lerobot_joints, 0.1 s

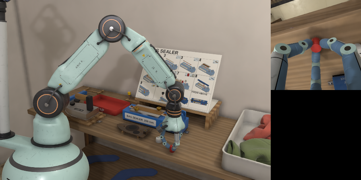R joints 70 32 106 15 40 -115, 143 -461 30, 0 0 -100, 83 56 0, 17, tips 0 -16 147, 14 9 146, -15 9 147. Torso joints 204. Base. Camera -847 -668 665, 87 33 -35, 35 -94 -1
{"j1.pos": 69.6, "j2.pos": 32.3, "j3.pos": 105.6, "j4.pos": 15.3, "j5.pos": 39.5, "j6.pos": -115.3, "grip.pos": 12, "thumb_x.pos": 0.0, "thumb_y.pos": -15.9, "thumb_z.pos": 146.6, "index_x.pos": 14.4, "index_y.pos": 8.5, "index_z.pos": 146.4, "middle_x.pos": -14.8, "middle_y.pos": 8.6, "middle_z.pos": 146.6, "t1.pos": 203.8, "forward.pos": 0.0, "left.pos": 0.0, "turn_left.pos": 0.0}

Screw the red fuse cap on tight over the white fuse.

{"j1.pos": 69.6, "j2.pos": 31.0, "j3.pos": 105.3, "j4.pos": 14.8, "j5.pos": 41.1, "j6.pos": -115.7, "grip.pos": 2, "thumb_x.pos": 0.0, "thumb_y.pos": -5.0, "thumb_z.pos": 141.4, "index_x.pos": 1.1, "index_y.pos": 0.0, "index_z.pos": 139.1, "middle_x.pos": -0.8, "middle_y.pos": 0.1, "middle_z.pos": 138.4, "t1.pos": 203.9, "forward.pos": 0.0, "left.pos": 0.0, "turn_left.pos": 0.0}
